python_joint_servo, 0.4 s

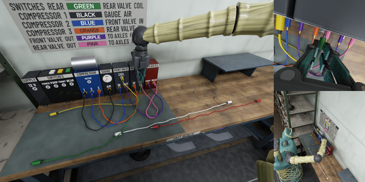R joints 130 31 60 105 -62 -73 52, 708 -60 138, 7 2 -100, 18 -98 0, 13. Torso joints 514. Head -4 39. Camera 136 -6 499, 78 -5 -62, -7 -100 0
arm.servo_j([2.260, 0.538, 1.047, 1.833, -1.081, -1.281, 0.904])
arm.gripper.move(0.013)
torso.move(0.514)
head.move(-0.066, 0.673)

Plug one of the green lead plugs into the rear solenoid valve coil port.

arm.servo_j([2.245, 0.512, 1.040, 1.779, -1.076, -1.285, 0.875])
arm.gripper.move(0.000)
